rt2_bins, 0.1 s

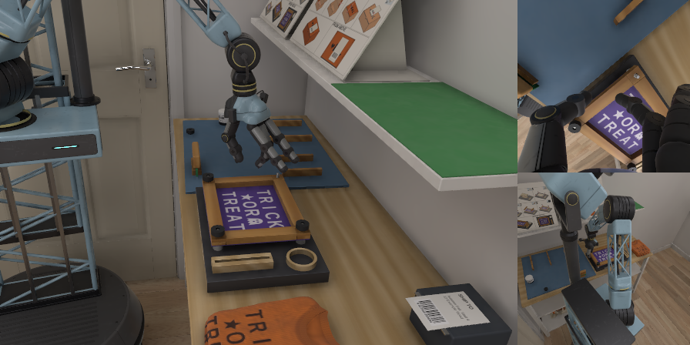R 295 597 114, 3 9 -100, 80 59 7, 41, tips 0 -33 176, 30 122 159, 0 31 178, -30 123 158. Base. Camera 1329 225 621, -83 32 -45, 34 94 4

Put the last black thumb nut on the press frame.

0 105 125 126 126 125 154 186 128 128 128 128 128 128 128 128 128 128 128 128 128 128 128
